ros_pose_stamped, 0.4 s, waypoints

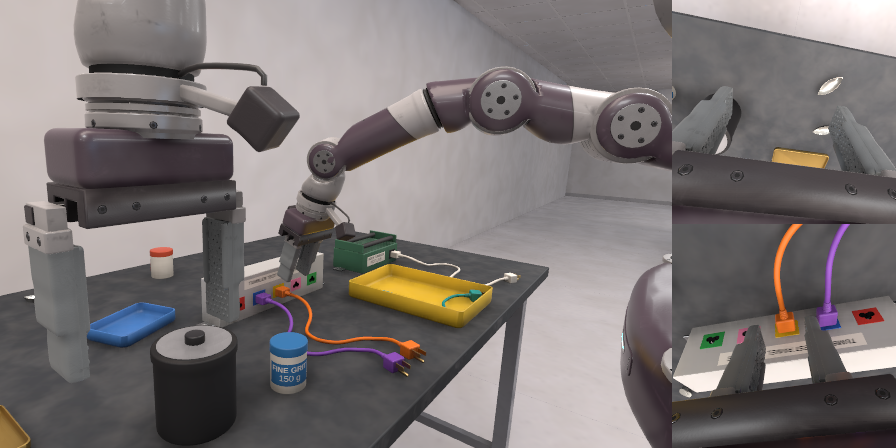R 664 -3 83, 34 1 -94, -1 100 0, 40. L 395 421 200, 0 0 -100, 0 100 0, 94. Base. Camera 148 557 321, 59 -78 -19, -79 -61 3
right_pose: {position: {x: 0.6640, y: -0.0026, z: 0.0832}, orientation: {x: -0.007, y: 0.985, z: 0.002, w: 0.170}}
right_gripper: {position: 0.0398}
left_pose: {position: {x: 0.3946, y: 0.4210, z: 0.2002}, orientation: {x: 0.000, y: -1.000, z: 0.000, w: 0.001}}
left_gripper: {position: 0.0940}
base: {forward: 0.0000, left: 0.0000, turn_left: 0.000}

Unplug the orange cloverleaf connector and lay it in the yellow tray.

right_pose: {position: {x: 0.6850, y: -0.0023, z: 0.0344}, orientation: {x: -0.004, y: 0.985, z: 0.003, w: 0.171}}
left_pose: {position: {x: 0.3949, y: 0.4212, z: 0.2000}, orientation: {x: 0.000, y: -1.000, z: 0.000, w: 0.001}}
base: {forward: -0.0002, left: 0.0000, turn_left: 0.000}
